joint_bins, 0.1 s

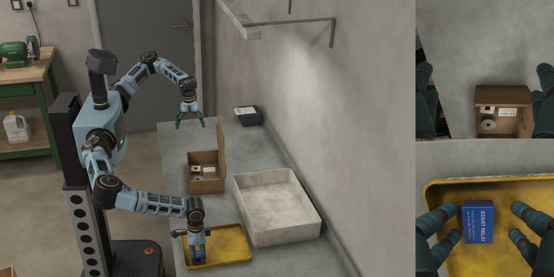R joints 106 75 -125 85 -84 71 90, 455 -483 22, 0 0 -100, -13 99 0, 58, tips 18 -37 131, 19 37 131, -19 37 131, -19 -37 131. L joints 125 60 -118 119 -73 85 59, 412 230 170, 0 0 -100, 100 9 0, 112, tips 19 66 131, 19 -66 131, -19 -66 131, -19 67 131. Torso joints 701. Base. Camera 522 -1576 1222, -1 85 -53, 100 0 -2

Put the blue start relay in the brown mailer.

128 128 128 128 128 128 128 78 128 131 128 128 125 128 128 125 128 128 131 128 128 128 128 128 128 128 128 255 128 128 128 128 128 128 128 128 128 128 128 128 128 128 128 128
